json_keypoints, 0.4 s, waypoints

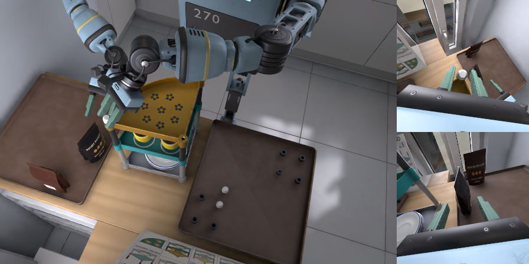R 506 -272 1001, 90 8 -42, 9 -100 1, 66. L 596 -142 1215, 54 -35 -77, -56 -83 -2, 34. Base. Camera 912 201 1931, -46 -13 -88, -37 93 5
{"right": {"points": [397.2, -281.7, 1051.1, 501.8, -229.5, 1000.2, 509.5, -315.5, 1000.9]}, "left": {"points": [531.5, -100.1, 1306.7, 581.1, -164.4, 1214.3, 611.5, -119.4, 1215.3]}, "base": [0.0, 0.0, 0.000]}

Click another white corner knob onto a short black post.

{"right": {"points": [397.0, -281.5, 1049.9, 501.4, -229.1, 998.6, 509.2, -315.0, 999.4]}, "left": {"points": [506.6, -54.3, 1341.3, 559.5, -113.4, 1246.6, 585.8, -61.4, 1246.8]}, "base": [-0.1, -0.1, 0.000]}
